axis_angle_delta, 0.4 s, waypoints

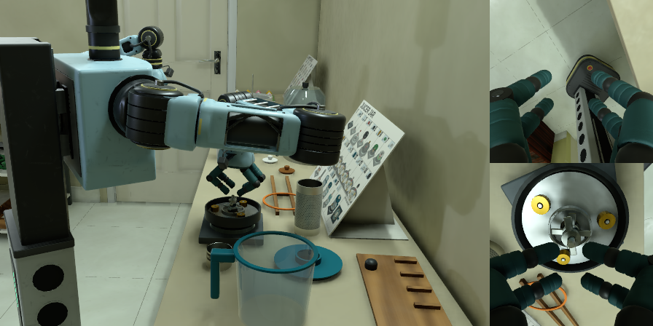R 336 -44 90, 4 4 -100, -64 77 1, 19, tips 19 -18 109, 19 18 109, -19 17 109, -19 -18 109. L 289 392 215, 0 0 -100, 47 -88 0, 42, tips 18 29 131, 19 -29 131, -19 -29 131, -19 29 131. Base. Camera -199 -992 521, 48 82 -31, 87 -50 2

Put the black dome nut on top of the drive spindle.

right position: -0.1 0.0 1.6; rotation: -0.33 0.93 0.16 0.1; gripper: 2.0; thumb: 0.0 -0.1 0.0; index: 0.0 0.0 0.0; middle: 0.0 0.0 0.0; ring: 0.0 0.0 0.0
left gripper: 4.3; thumb: 0.0 0.0 0.0; index: 0.0 0.0 0.0; middle: 0.0 -0.1 0.0
base: 0.0 0.0 0.0
